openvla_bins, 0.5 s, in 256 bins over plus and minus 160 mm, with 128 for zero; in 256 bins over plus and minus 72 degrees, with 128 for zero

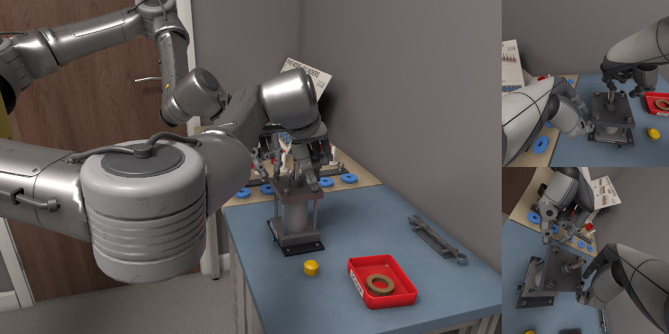R 133 28 767, 27 90 34, 26 -41 87, 16, tips 15 28 134, 16 73 135, 6 47 80, -11 44 72. L 43 7 827, 28 96 8, -78 28 -56, 8, tips 16 -33 134, 17 -67 135, 7 -47 80, -11 -43 71. Base. Camera 500, -2 -91 -42

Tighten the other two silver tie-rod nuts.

127 129 129 128 128 128 31 128 130 128 128 126 128 128 128 128 128 128 128 128 128 128 128 128 128 19 128 128 128 128 128 128 128 128 128 128 128 128 128 128 128
